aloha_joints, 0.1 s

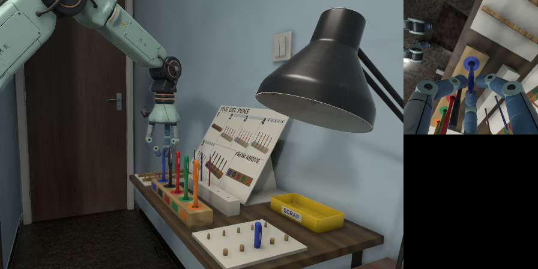R joints -12 22 86 -2 61 27, 504 106 129, -1 0 -100, 97 -25 -1, 15, tips 0 -16 146, 13 8 147, -13 8 146. Torso joints 155. Base. Camera 31 -698 309, 60 79 -13, 79 -61 2
[-0.207, 0.377, 1.509, -0.040, 1.072, 0.478, 0.11, 0.000, -0.016, 0.146, 0.013, 0.008, 0.147, -0.013, 0.008, 0.146, 0.155, 0.000, 0.000, 0.000]

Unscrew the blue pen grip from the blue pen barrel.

[-0.210, 0.376, 1.512, -0.046, 1.068, 0.954, 0.11, 0.000, -0.015, 0.146, 0.014, 0.009, 0.147, -0.013, 0.008, 0.146, 0.155, 0.000, 0.000, 0.000]
